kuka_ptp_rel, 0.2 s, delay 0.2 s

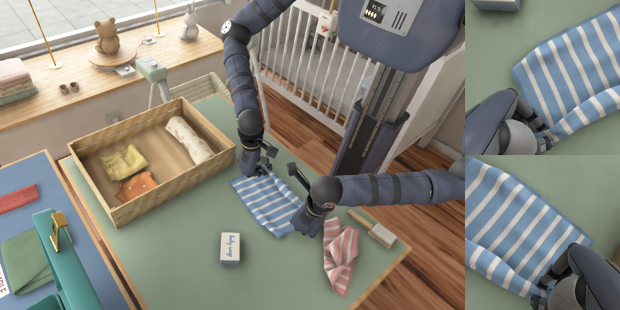R joints 33 32 -76 91 50 -72 68, 336 -99 823, -67 16 -72, 72 -8 -69, 0, tips 14 31 124, 18 46 124, 6 45 63, -10 43 56, -22 42 51. L joints 17 22 -47 86 39 -83 41, 351 94 823, -70 -13 -71, -72 8 69, 0, tips 15 -37 125, 17 -51 126, 6 -45 63, -10 -43 56, -22 -42 51. Torso joints 878. Base. Camera 872 328 1604, -46 -51 -72, -76 65 3

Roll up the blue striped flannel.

R: PTP_REL {A1 0.06, A2 0.12, A3 0.06, A4 0.35, A5 0.04, A6 -0.23, A7 0.13}
R: SET_thumb({thumb_x -1.0, thumb_y -11.5, thumb_z 3.0})
R: SET_index({index_x -3.7, index_y 20.1, index_z 6.0})
R: SET_middle({middle_x 0.0, middle_y -0.6, middle_z 5.6})
R: SET_ring({ring_x 0.1, ring_y -1.9, ring_z 4.2})
R: SET_little({little_x 0.4, little_y -1.7, little_z 4.3})
L: PTP_REL {A1 0.00, A2 0.06, A3 0.03, A4 0.25, A5 0.03, A6 -0.18, A7 0.10}
L: SET_thumb({thumb_x -1.3, thumb_y 15.9, thumb_z 3.7})
L: SET_index({index_x -3.4, index_y -19.2, index_z 5.6})
L: SET_middle({middle_x 0.0, middle_y 1.5, middle_z 6.7})
L: SET_ring({ring_x 0.2, ring_y 2.3, ring_z 4.2})
L: SET_little({little_x 0.0, little_y 0.7, little_z 2.9})
